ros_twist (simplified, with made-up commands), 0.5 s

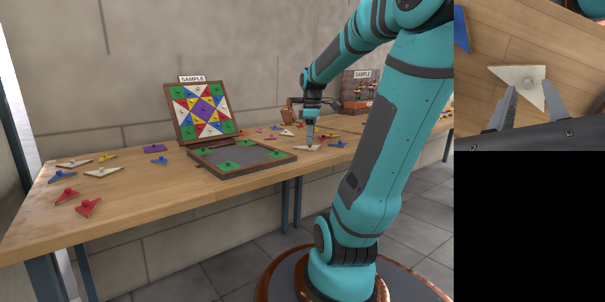R 312 -210 45, 0 0 -100, -41 91 0, 36. Camera -183 603 286, 75 -60 -29, -63 -77 -4

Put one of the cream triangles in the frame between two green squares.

twist: {linear: {x: -0.001, y: -0.001, z: -0.028}, angular: {x: 0.00, y: 0.00, z: 0.00}}
gripper: {position: 0.036}
